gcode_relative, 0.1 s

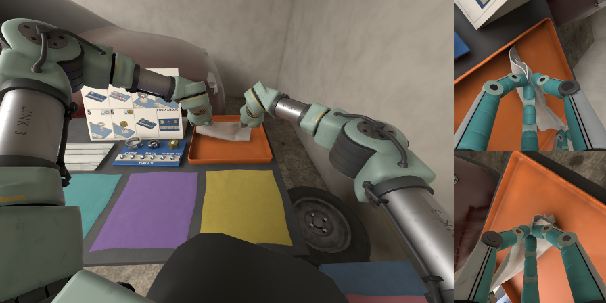R 719 133 89, 61 22 -76, -72 -26 -65, 4, tips 0 -9 147, 8 6 147, -9 6 148. L 653 312 103, 61 22 -76, 71 26 65, 4, tips 0 10 147, 8 -7 147, -8 -6 148. Base. Head 18 42. Camera 106 28 483, 70 23 -67, 31 -95 0

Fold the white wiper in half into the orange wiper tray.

T1 G91 G1 X0.0 Y0.0 Z0.0 A0.0 B0.0 C0.0 S0.0
T2 G91 G1 X0.0 Y0.0 Z0.0 A0.0 B0.0 C0.0 S0.0
